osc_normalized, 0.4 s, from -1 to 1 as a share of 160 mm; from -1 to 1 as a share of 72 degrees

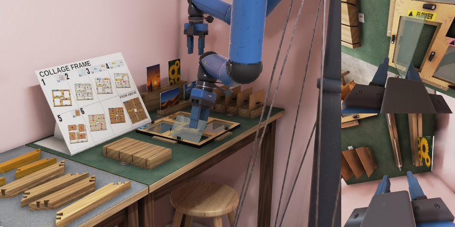R 627 -349 229, 1 0 -100, 100 0 1, 43. L 340 69 63, 0 34 -94, 0 -94 -34, 44. Base. Camera -549 1426 614, 57 -77 -30, -81 -59 -1

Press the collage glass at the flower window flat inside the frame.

[0.000, 0.000, 0.000, 0.000, 0.000, 0.000, 0.08, -0.004, -0.180, -0.137, 0.000, 0.000, 0.000, 0.07, 0.000, 0.000, 0.000]
